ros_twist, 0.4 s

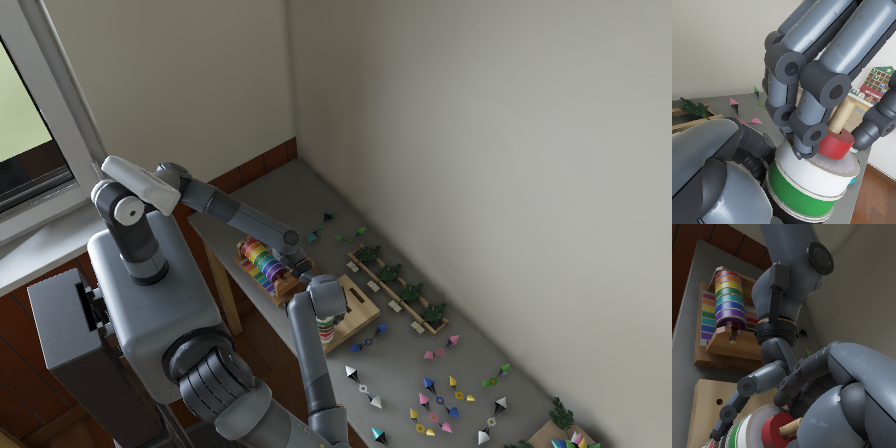R 392 21 196, 1 -2 -100, 40 92 -1, 43, tips 17 17 123, 26 77 125, 6 77 125, -15 77 121. L 397 24 114, -42 -76 -50, -87 49 -2, 51, tips 19 -13 123, 27 -80 125, 6 -82 124, -15 -76 121. Camera 68 -662 1479, 29 55 -78, 88 -48 -1

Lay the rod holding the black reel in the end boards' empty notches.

right_twist: {linear: {x: 0.001, y: -0.002, z: 0.002}, angular: {x: 0.02, y: 0.00, z: 1.27}}
right_gripper: {position: 0.044}
right_thumb: {thumb_x: 0.000, thumb_y: 0.000, thumb_z: 0.000}
right_index: {index_x: 0.000, index_y: 0.000, index_z: 0.000}
right_middle: {middle_x: 0.000, middle_y: 0.000, middle_z: 0.000}
right_ring: {ring_x: 0.000, ring_y: 0.000, ring_z: 0.000}
left_twist: {linear: {x: 0.000, y: 0.000, z: 0.000}, angular: {x: 0.00, y: 0.00, z: 0.00}}
left_gripper: {position: 0.036}
left_thumb: {thumb_x: 0.000, thumb_y: 0.000, thumb_z: 0.000}
left_index: {index_x: 0.000, index_y: 0.000, index_z: 0.000}
left_middle: {middle_x: 0.000, middle_y: 0.000, middle_z: 0.000}
left_ring: {ring_x: 0.000, ring_y: 0.000, ring_z: 0.000}
